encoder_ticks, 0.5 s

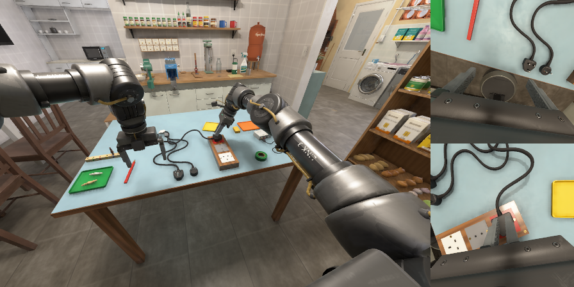R joints 101 11 -144 24 -34 70 68, 764 -258 82, 12 44 -89, 96 -27 0, 14. L joints 118 4 -113 74 -78 32 158, 583 79 139, 0 0 -100, 0 -100 0, 110. Torso joints 586. Camera 133 -29 498, 76 -27 -59, -33 -94 0
3192,2174,415,2324,1657,2842,2817,14,3388,2088,761,2890,1164,2417,3849,110,586

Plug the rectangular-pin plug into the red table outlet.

3140,2163,407,2275,1703,2847,2842,14,3385,2080,753,2871,1164,2423,3838,110,586
